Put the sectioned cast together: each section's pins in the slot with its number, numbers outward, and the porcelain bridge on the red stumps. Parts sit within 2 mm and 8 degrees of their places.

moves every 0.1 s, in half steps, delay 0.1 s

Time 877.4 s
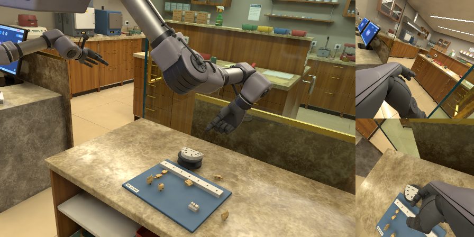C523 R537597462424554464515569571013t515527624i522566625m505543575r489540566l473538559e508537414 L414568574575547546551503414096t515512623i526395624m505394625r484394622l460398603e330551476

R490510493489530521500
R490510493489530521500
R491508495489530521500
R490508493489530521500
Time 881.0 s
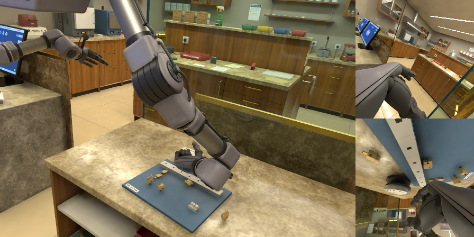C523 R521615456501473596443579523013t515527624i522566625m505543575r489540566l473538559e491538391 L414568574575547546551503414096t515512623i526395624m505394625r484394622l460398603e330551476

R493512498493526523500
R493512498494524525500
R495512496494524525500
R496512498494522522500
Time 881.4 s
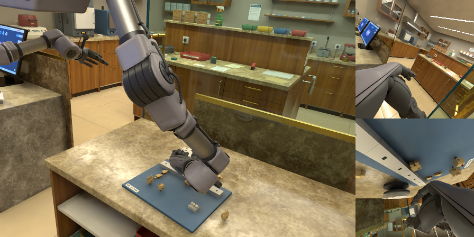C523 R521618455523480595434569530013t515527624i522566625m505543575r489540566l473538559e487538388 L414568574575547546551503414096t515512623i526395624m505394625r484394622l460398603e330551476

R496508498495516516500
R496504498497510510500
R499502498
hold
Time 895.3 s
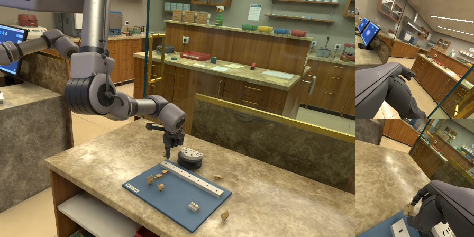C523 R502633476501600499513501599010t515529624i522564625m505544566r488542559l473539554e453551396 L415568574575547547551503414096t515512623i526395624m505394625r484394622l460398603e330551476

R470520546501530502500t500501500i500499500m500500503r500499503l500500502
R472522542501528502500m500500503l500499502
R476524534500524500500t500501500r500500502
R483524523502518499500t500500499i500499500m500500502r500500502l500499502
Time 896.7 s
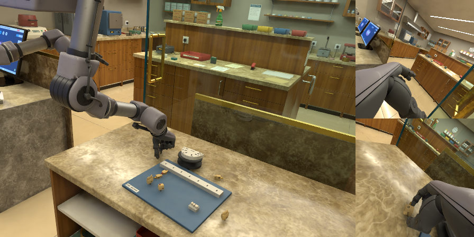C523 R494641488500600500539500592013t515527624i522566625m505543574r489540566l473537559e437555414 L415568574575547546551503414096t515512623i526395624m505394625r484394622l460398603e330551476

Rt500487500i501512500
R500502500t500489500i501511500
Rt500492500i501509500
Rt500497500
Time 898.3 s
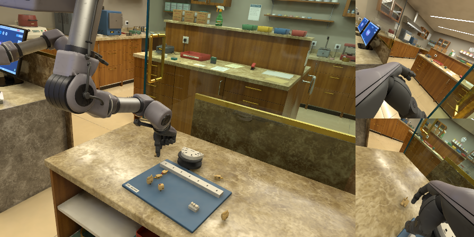C523 R495632478501600501522499598026t515518624i523575625m505544574r489540566l473537560e440552401 L414568574575547546551503414096t515512623i526395624m505394625r484394622l460398603e330551476

R504492446500472500500
R504494446500472500500
R507496447500472500500
R507496447500474500500
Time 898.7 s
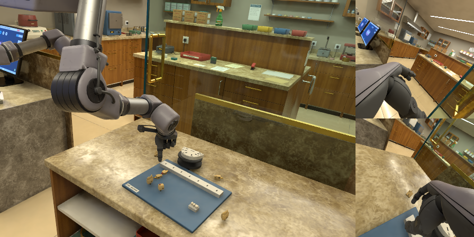C523 R495630467501600501502499600026t515518624i523575625m505544574r489540566l473537560e449547388 L414568574575547546551503414096t515512623i526395624m505394625r484394622l460398603e330551476

R507496447498474501500
R507496447498472501500
R508496448498474501500
R507496450498476501500
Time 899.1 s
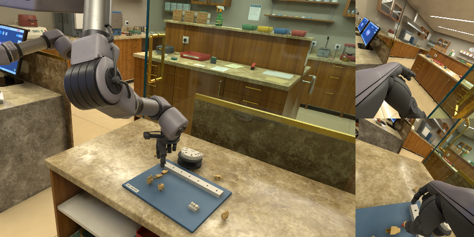C523 R497629456501600500482500598026t515518624i523575625m505544574r489540566l473537560e460539379 L415568574575547546551503414096t515512623i526395624m505394625r484394622l460398603e330551476

R506496455498478501500
R504498469501484502500
R504500482
R502500493500498500500
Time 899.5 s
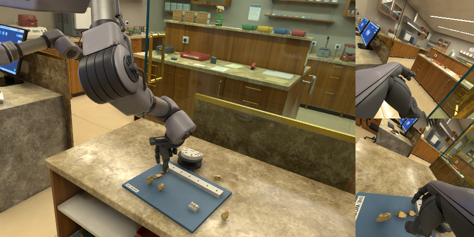C523 R498629448500600500469500595026t515518624i523575625m505544574r489540566l473537560e469533373 L415568574575547546551503414096t515512623i526395624m505394625r484394622l460398603e330551476

hold
hold
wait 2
R494508499501498502500t500504500i500497500
R492516499t500506500i499494500
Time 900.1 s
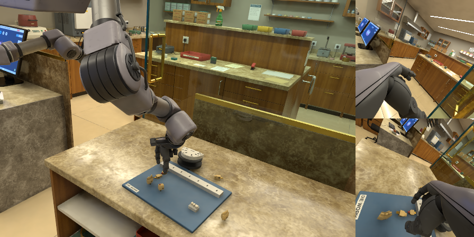C523 R498629448500600500469500595026t515518624i523575625m505544574r489540566l473537560e470532373 L414568574575547546551503414096t515512623i526395624m505394625r484394622l460398603e330551476

R489526499501498502500i499491500
R489532499502496503500t500505500i499496500
R490534500t500504500i499496500
R494532499t500504500i500497500
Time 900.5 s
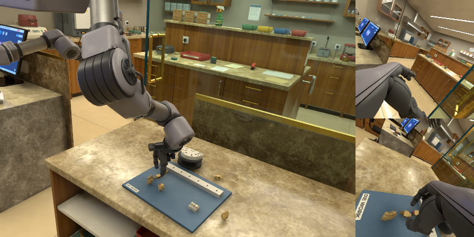C523 R495634447499600501467498594017t515524624i522567625m505544574r489540566l473537560e468535375 L414568574575547546551503414096t515512623i526395624m505394625r484394622l460398603e330551476

R497524500t500501500i500498500
R499514498t501506499i500494499m500500498r500500499l500500499
Rt501500500i500501500m500500499r500500501l500501500
Rt501504499i500497499r500500499l500500499
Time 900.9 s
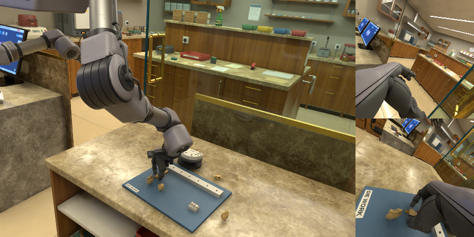C523 R495639447498600502466498594012t515527624i522565625m505544574r489540566l473537559e466538378 L414568574575547546551503414096t515512623i526395624m505394625r484394622l460398603e330551476

Rt499499501i500502501m500500501r500500501l500500501
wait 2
Rt500499500
Rt500502500i500497500
Rt500506500i499494500
Rt500505500i499494500
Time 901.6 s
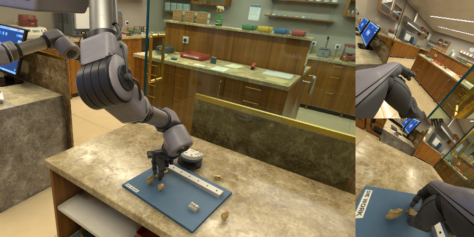C523 R495639447498600502466498594010t515529624i522564626m505544574r489540566l473538560e466538378 L414568574575547546551503414096t515512623i526395624m505394625r484394622l460398603e330551476

hold
Rt500506498i499494498m500500499r500500499l500500499
Rt501507498i500493498m500500497r500500497l500500497
hold
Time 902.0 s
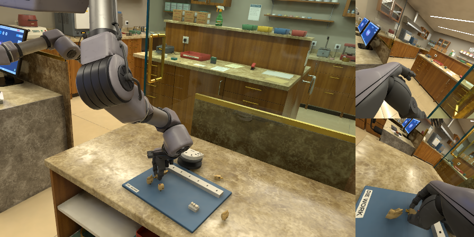C523 R495639447498600502466498594003t515534625i521559626m505544574r489540566l473538560e466538378 L414568574575547546551503414096t515512623i526395624m505394625r484394622l460398603e330551476

Rm500500497r500500497
Rm500500497r500500497l500500498
Rm500500497r500500497l500500498
R500500500500498500500
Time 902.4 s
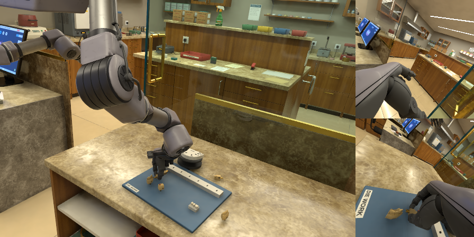C523 R495639447498600502466498594002t515534624i521558626m505544570r489540562l473538557e466538378 L414568574575547546551503414096t515512623i526395624m505394625r484394622l460398603e330551476

R500500500500496500500m500500497r500501498l500501498
R498500501499492498500
R498500501498484497500
R497500502496478498500
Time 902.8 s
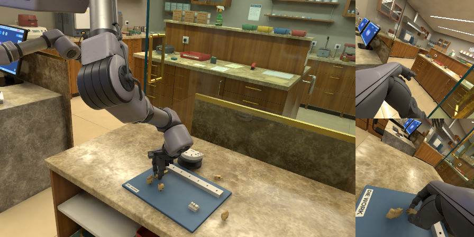C523 R495639447499600501464498593002t515534624i521558626m505544567r489541560l473538554e466538379 L415568574575547546551503414096t515512623i526395624m505394625r484394622l460398603e330551476

R498500501497472500500
R498500501500468500500
R498500501500466500500
R500500503500466500500
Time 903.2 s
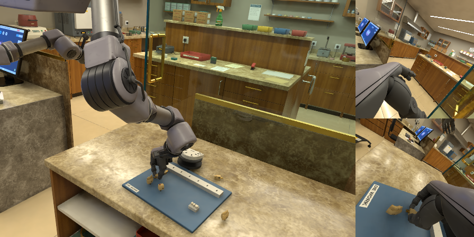C523 R494639448500600500447500585002t515534624i521558626m505544566r488541559l473539554e468540381 L414568574575547546551503414096t515512623i526395624m505394625r484394622l460398603e330551476

R500500503500470500500
R500500500500472500500
R499500498498478501500
R500500500498486501500
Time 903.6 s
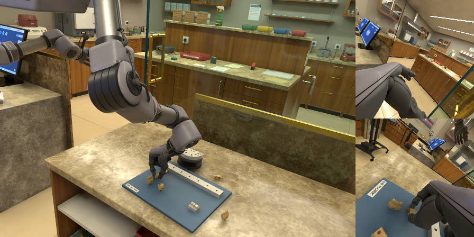C523 R494639448500600500429500571002t515534624i521558626m505544566r488541559l473539554e470543385 L415568574575547546551503414096t515512623i526395624m505394625r484394622l460398603e330551476

R500500500500494500500
hold
R500500500
hold
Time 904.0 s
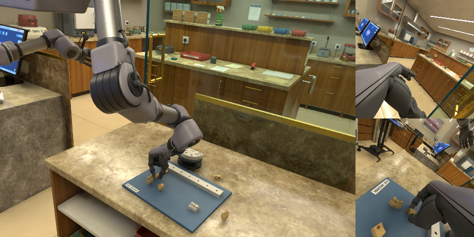C523 R494639448500600500425500566002t515534624i521558626m505544566r488541559l473539554e470543386 L414568574575547546551503414096t515512623i526395624m505394625r484394622l460398603e330551476

Rt501504499i499495498
Rt501502500i500498500
Rt500499500i500501500
hold
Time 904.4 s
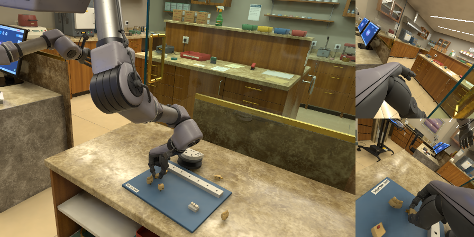C523 R494639448500600500425500566003t515534625i521559626m505544566r488541559l473539554e470543386 L414568574575547546551503414096t515512623i526395624m505394625r484394622l460398603e330551476

Rt500499500i500501500
Rt500499500i500501500
Rt500497500i500503500
Rt500495500i500506500m500500502r500500502l500500502
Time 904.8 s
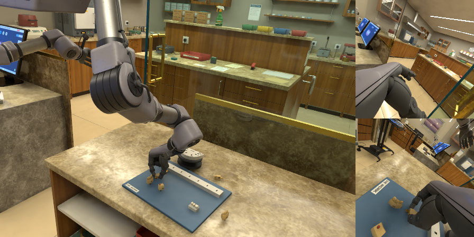C523 R494639448500600500425500566005t514532625i522560626m505544566r488541559l473539554e470543386 L414568574575547546551503414096t515512623i526395624m505394625r484394622l460398603e330551476

Rm500500505r500499504l500499503
Rm500500506r500499505l500499504
Ri500501500m500500505r500499504l500499503
Rt501500500m500500503r500500503l500500502
